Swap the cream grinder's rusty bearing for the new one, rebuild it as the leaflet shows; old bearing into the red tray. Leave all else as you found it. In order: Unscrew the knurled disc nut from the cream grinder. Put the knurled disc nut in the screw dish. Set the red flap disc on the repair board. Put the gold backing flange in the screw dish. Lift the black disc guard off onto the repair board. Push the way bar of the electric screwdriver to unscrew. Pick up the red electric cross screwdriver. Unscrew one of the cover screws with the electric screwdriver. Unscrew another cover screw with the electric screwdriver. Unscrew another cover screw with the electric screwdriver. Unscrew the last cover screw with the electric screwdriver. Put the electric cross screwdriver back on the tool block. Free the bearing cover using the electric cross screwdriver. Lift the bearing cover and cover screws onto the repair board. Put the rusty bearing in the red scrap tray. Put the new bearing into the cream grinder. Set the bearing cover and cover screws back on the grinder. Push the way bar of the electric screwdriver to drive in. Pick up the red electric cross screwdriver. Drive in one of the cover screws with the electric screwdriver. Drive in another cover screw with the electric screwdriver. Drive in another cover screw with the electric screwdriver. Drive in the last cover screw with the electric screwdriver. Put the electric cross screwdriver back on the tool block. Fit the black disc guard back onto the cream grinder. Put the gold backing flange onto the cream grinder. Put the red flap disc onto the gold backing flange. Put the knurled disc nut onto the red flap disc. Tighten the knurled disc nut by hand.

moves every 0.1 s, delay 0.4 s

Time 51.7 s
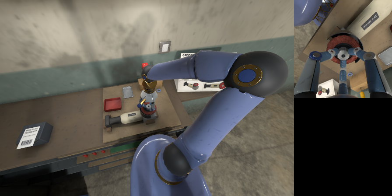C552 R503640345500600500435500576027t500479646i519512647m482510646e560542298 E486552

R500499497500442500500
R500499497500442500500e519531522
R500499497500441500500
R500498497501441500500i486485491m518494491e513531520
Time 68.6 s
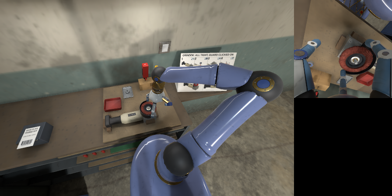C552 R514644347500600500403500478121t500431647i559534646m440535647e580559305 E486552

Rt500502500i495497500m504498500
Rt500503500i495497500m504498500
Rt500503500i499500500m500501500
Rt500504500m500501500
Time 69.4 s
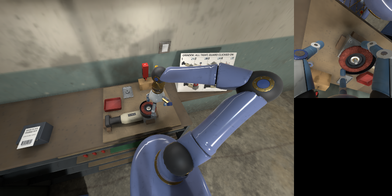C552 R514644347500600500403500478107t500440646i552529646m444532647e580559305 E486552

Rt500502500
hold
Rt500501500
Rt500501500
Rt500499500i496498500m504498500
Rt500503500i490495500m510495501
Rt500509500i483491500m516491501
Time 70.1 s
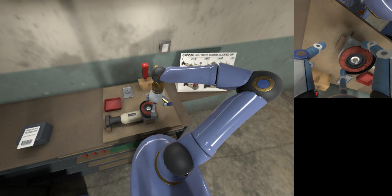C552 R514644347500600500403500478104t500444646i552529646m444532647e580559305 E486552

Rt500511500i480490499m519489500
Rm519491500
hold
hold
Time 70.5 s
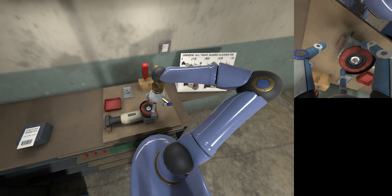C552 R514644347500600500403500478098t500448647i550527646m445530647e580559305 E486552

hold
hold
hold
hold
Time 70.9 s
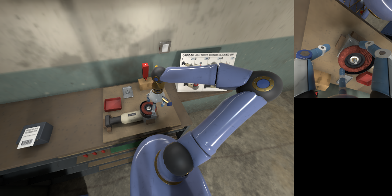C552 R513644347500600500403500478091t500455646i549524647m446528647e580559305 E486552

hold
hold
hold
hold
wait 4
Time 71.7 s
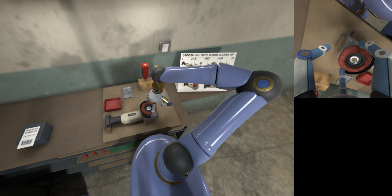C552 R513644347500600500403500478091t500455646i549524647m446528647e580559305 E486552

hold
hold
hold
hold
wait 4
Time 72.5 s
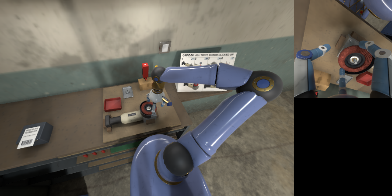C552 R513644347500600500403500478091t500455646i549524647m446528647e580559305 E486552

hold
hold
hold
hold
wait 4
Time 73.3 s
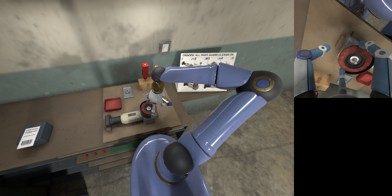C552 R513644347500600500403500478091t500455646i549524647m446528647e580559305 E486552

hold
hold
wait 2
R499498500
R497495500
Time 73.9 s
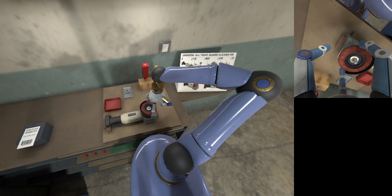C552 R513644347500600500403500478091t500455646i549524647m446528647e580559305 E486552

R498488500
R499481500
R501477499
R506477499m519495500e505499490
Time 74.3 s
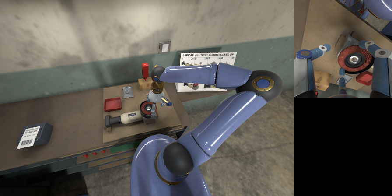C552 R513642347500600500403500478090t500455646i549522647m446526647e579558305 E486552

R524488498e517507483
R542502497500500500500e527514475
R552513496e531518470
R554520495e530520469
